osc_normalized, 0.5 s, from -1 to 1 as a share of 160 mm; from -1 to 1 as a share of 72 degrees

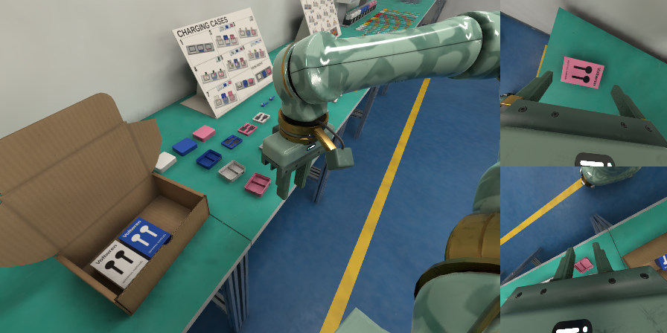R 372 -285 141, -2 0 -100, 0 100 0, 34. L 174 850 85, -12 21 -97, 88 47 -1, 110. Base. Camera 190 -49 468, 57 -44 -69, -61 -79 0

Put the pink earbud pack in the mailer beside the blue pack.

[0.000, 0.000, 0.000, 0.000, 0.000, 0.000, 0.38, -0.015, 0.026, -0.201, 0.000, 0.000, 0.000, -0.99, 0.000, 0.000, 0.000]
